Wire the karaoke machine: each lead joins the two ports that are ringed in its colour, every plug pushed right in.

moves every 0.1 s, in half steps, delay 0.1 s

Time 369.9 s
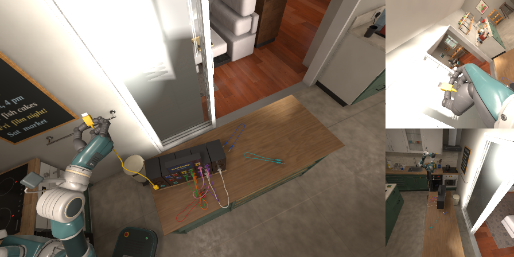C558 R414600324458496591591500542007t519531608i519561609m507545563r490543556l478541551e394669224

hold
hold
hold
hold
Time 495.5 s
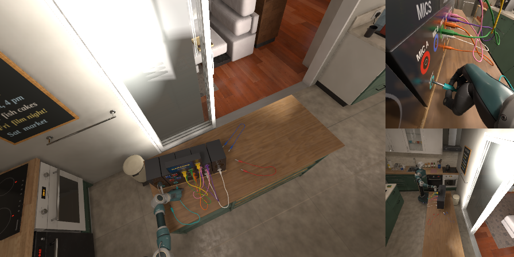C558 R426838328492589545600504509002t518533607i518557608m506545563r490543556l478542551e427774226

hold
hold
hold
hold
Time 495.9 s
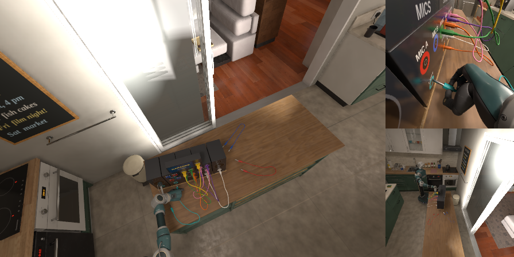C558 R426838328493589545600504509002t519533607i518557609m506545563r490543556l478542551e427774226

hold
hold
hold
hold
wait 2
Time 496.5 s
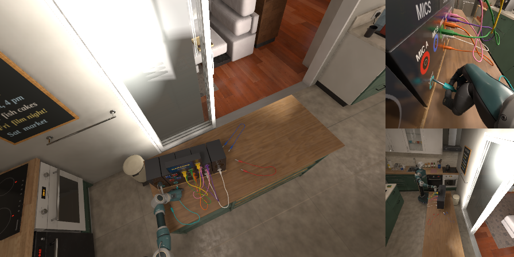C558 R426838328492589545600504509002t519533607i518557609m506545563r490543556l478542551e427774226

hold
hold
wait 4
R496498497
hold
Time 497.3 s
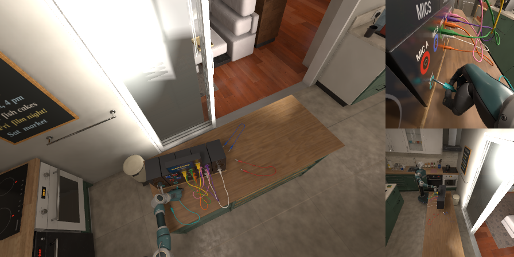C558 R426838328492589545600504509002t519533607i518557609m506545563r490543556l478542551e427774226

R496496496500496500500
R496494497503492501500
R496494502
R497496504
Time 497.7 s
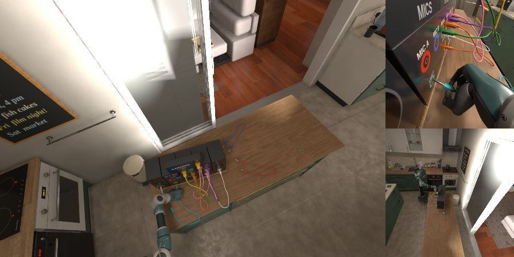C558 R425837328491589545599504511003t519533607i518557609m506545563r490543556l478542551e428774225

R495498507500498500500
R495498507
R496496504t500509496i502491495
R496494502t500511495i502489494
